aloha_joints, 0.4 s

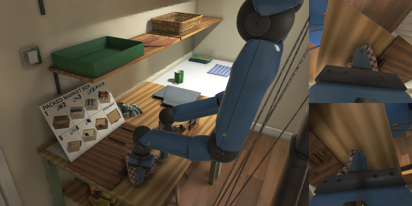R joints -36 10 68 -3 -75 -34, 416 14 41, 5 -2 -100, -94 34 -6, 2. L joints -5 0 79 -1 -77 -67, 435 190 41, 6 2 -100, 95 31 6, 2. Torso joints 837. Base. Camera 6 806 815, 44 -76 -48, -86 -51 0
[-0.086, 0.004, 1.384, -0.024, -1.335, -1.166, 0.02, -0.624, 0.170, 1.180, -0.046, -1.316, -0.589, 0.02, 0.837, 0.000, 0.000, 0.000]

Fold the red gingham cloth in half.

[-0.075, -0.043, 1.532, -0.010, -1.468, -1.251, 0.05, -0.588, 0.099, 1.370, -0.014, -1.458, -0.714, 0.03, 0.837, 0.000, 0.000, 0.000]
